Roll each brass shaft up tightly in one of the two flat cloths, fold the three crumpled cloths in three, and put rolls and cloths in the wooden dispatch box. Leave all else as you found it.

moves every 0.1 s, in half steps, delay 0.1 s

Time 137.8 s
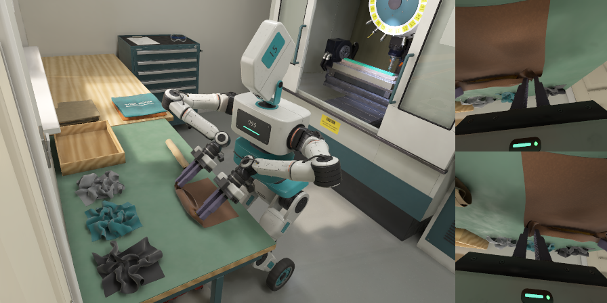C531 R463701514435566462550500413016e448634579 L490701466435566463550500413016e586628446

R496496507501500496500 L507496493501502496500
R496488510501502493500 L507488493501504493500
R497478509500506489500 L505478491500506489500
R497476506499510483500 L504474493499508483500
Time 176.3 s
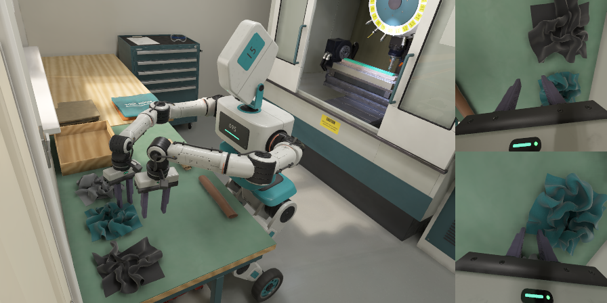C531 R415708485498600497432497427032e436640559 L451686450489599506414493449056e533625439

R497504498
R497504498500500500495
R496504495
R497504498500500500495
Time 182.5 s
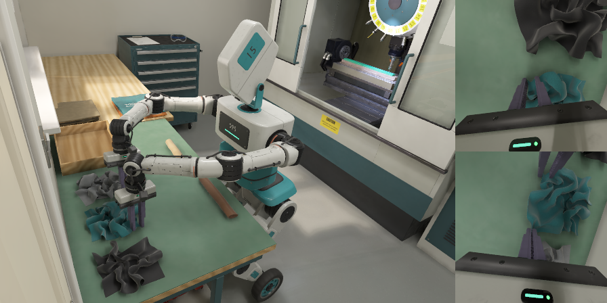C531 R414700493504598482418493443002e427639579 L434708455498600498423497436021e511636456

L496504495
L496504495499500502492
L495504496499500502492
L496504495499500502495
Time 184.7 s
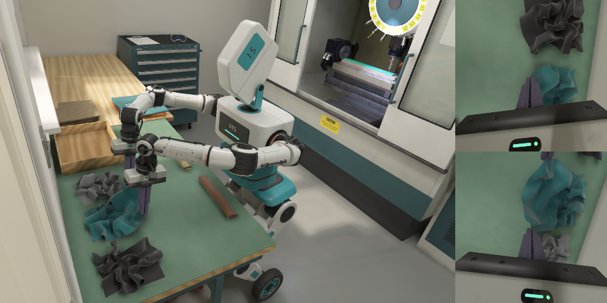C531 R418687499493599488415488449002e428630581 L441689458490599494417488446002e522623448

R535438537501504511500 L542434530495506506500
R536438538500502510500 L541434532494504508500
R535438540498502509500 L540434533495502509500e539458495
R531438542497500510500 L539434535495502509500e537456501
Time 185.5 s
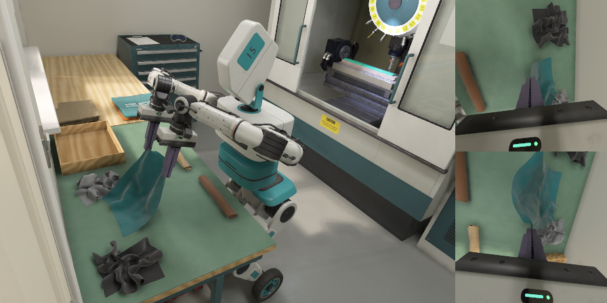C531 R433660517476596485417472452002e430614597 L458659473475596485417471452002e539606445

R526438548494500511500e517468543 L526438548494500511500
R523446546495500509500e523464543 L520448543494500511500
R518454539495500509500e524464541 L516456538495500509500
R512466527497500508500 L511468529496500505500
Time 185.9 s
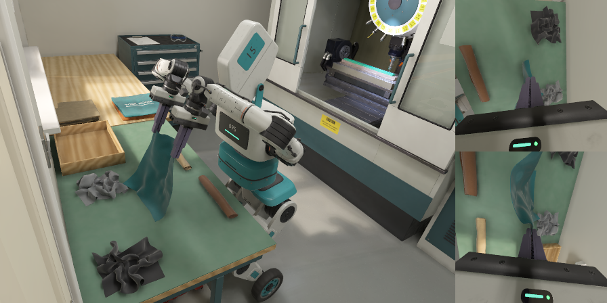C531 R438646528467592480420462454002e434606607 L464646483466592481420461454002e543598449

R508480516 L507482518498500503500
R502494507
L500498500
R500500500499500502500
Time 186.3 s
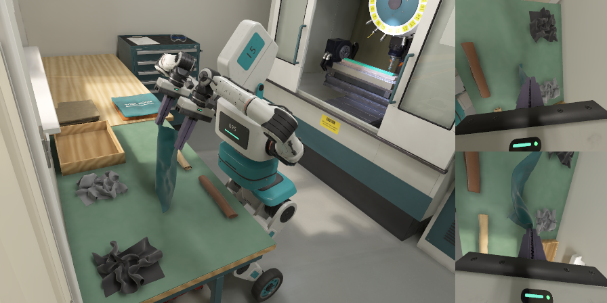C531 R440641532464591479421458454002e436604612 L466641488464591479422458455002e544595451

L500500500
hold
hold
hold
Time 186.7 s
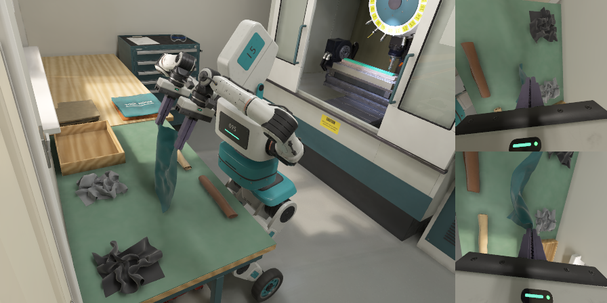C531 R440641532463591478422458455002e436604612 L466641488464591479422458454002e544595451

hold
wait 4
R499496504501500498500 L499496504
R497492510502500497500 L499490507502500497500
R494486521504500495500e508494519 L499482514503500492500
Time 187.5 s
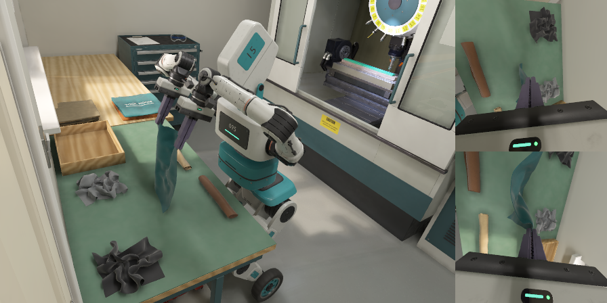C531 R440640533464591479421459454002e436604612 L466640488464591479421458454002e544594452

R491482531505500491500e515486529 L498476522505500491500
R493478542506500489500e517486536 L501470528505500491500
R496478548507500488500e517488536 L504470531506500489500
R498484552509502489500e517492536 L506476535507500488500
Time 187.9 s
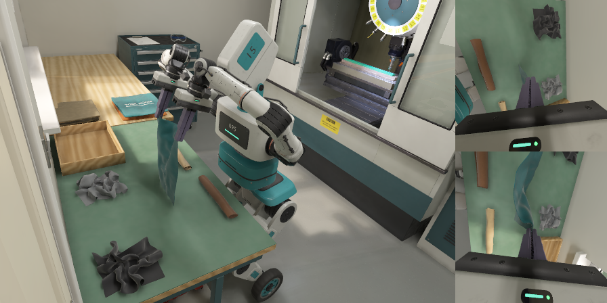C531 R439636540471594483419466453002e439602618 L466635493471594483419466453002e540592456

R500490553507500491500e516496538 L509480537506500489500
R505492552507500491500e512504537 L512484540506500489500
R510494553505500491500e506510532 L517486541506500492500
R511496551506500492500e504512531 L518490539506500492500
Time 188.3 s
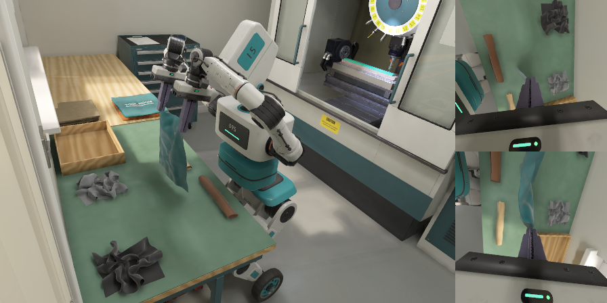C531 R439634552479597487416475452002e442601626 L468630502479597487416476451002e536590463

R515496549506500492500 L519492540506500492500
R516498545505500494500 L522494537503500492500
R515498539504500495500 L520496530502500494500
R512500527 L514498521
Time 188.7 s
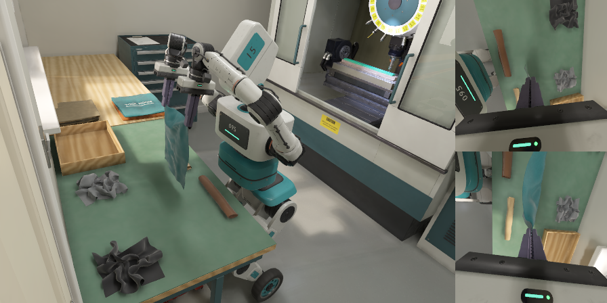C531 R443633563484598490415481451002e443604633 L473628510484598490415481451002e534588467

R506500515 L509500515
R504500505501502498500
hold
R500500500
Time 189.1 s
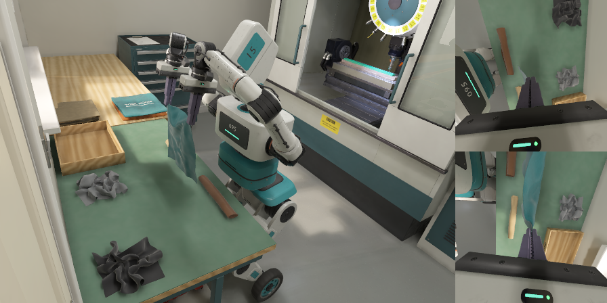C531 R444633566485598491415482451002e444605635 L475628513485598491415482450002e534587468

hold
hold
hold
hold
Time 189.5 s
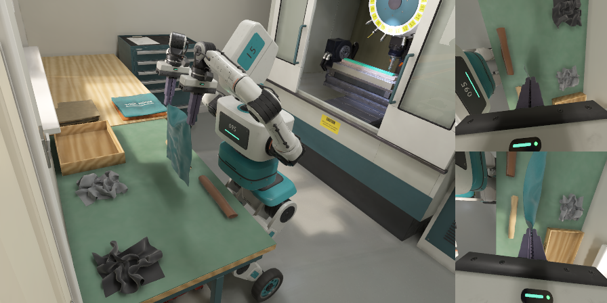C531 R444633566485598491415482451002e444605635 L474628513485598491415482451002e534587468

hold
hold
hold
hold
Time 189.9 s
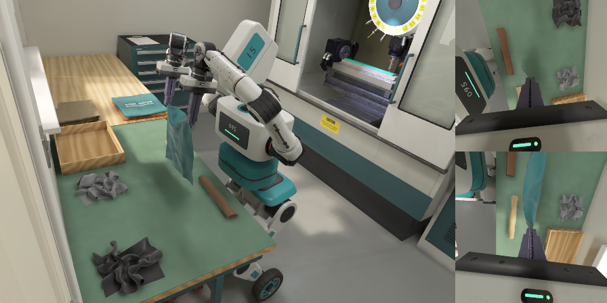C531 R444633566485598491415482451002e444605635 L474628513485598491415482451002e534587468

hold
hold
hold
hold
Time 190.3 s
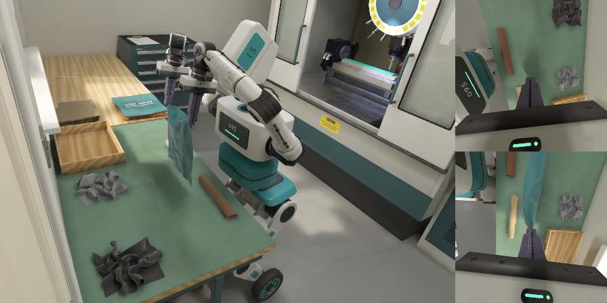C531 R444633566485598491415482451002e444605635 L474628513485598491415482450002e534587468

hold
hold
hold
hold
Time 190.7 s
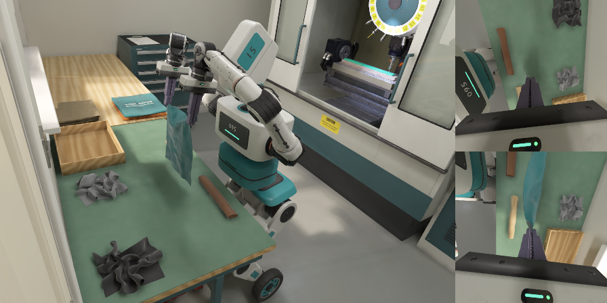C531 R444633566485598491415482451002e444605635 L474628513485598491415482450002e534587468

hold
hold
hold
hold
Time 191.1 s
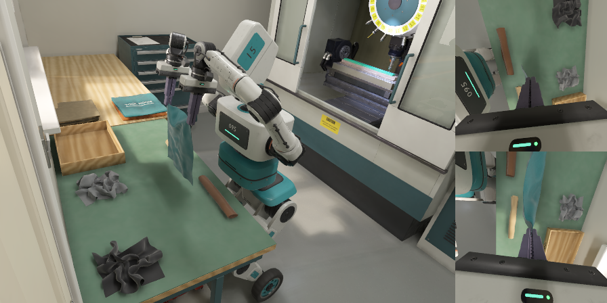C531 R444633566485598491415482451002e444605635 L474628513485598491415482450002e534587468

hold
hold
hold
hold
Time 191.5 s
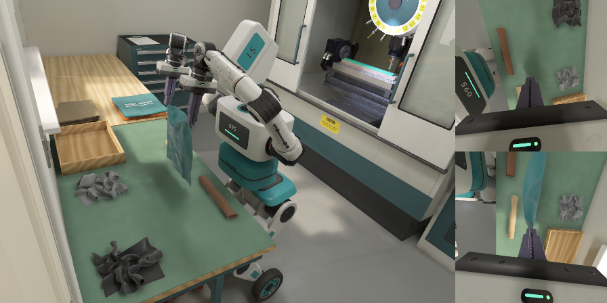C531 R444633566485598491415482451002e444605635 L474628513485598491415482450002e534587468

hold
hold
hold
hold
